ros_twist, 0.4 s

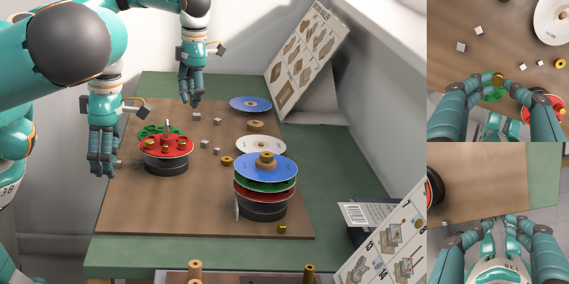R 333 -20 97, 0 0 -100, -5 -100 0, 24, tips 0 -21 145, 12 20 147, -12 20 146. L 452 321 110, 0 3 -100, 45 -89 -3, 15, tips 0 17 145, 12 -17 147, -12 -13 146. Base. Camera 571 -882 567, -5 90 -43, 100 7 5

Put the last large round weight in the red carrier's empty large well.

right_twist: {linear: {x: -0.001, y: 0.001, z: 0.001}, angular: {x: -0.01, y: 0.00, z: 0.00}}
right_gripper: {position: 0.024}
right_thumb: {thumb_x: 0.000, thumb_y: 0.000, thumb_z: 0.000}
right_index: {index_x: 0.000, index_y: 0.000, index_z: 0.000}
right_middle: {middle_x: 0.000, middle_y: 0.000, middle_z: 0.000}
left_twist: {linear: {x: -0.017, y: -0.217, z: 0.029}, angular: {x: 0.02, y: 0.01, z: -0.68}}
left_gripper: {position: 0.000}
left_thumb: {thumb_x: 0.000, thumb_y: 0.000, thumb_z: 0.000}
left_index: {index_x: 0.000, index_y: 0.000, index_z: 0.000}
left_middle: {middle_x: 0.000, middle_y: 0.000, middle_z: 0.000}
cmd_vel: {linear: {x: 0.000, y: 0.000}, angular: {z: 0.000}}
